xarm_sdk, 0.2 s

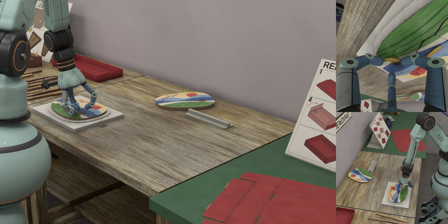R 292 158 39, 13 -23 -96, 94 33 5, 39, tips 0 -29 132, 25 15 132, -22 12 131. Base. Camera -548 -1307 660, 60 72 -35, 77 -64 1
arm.set_servo_cartesian([292.4, 158.4, 38.5, 176.9, 14.9, 108.6])
arm.set_gripper_position(236)
arm.move_thumb(0.0, -28.8, 132.2)
arm.move_index(25.2, 14.6, 132.2)
arm.move_middle(-21.9, 12.4, 130.9)
base.move(0.0, 0.0, 0.0)

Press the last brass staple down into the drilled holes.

arm.set_servo_cartesian([292.4, 158.4, 44.5, 176.9, 14.9, 108.6])
arm.set_gripper_position(242)
arm.move_thumb(0.0, -28.7, 132.2)
arm.move_index(25.8, 14.8, 132.3)
arm.move_middle(-23.9, 13.4, 131.9)
base.move(0.1, 0.0, 0.0)
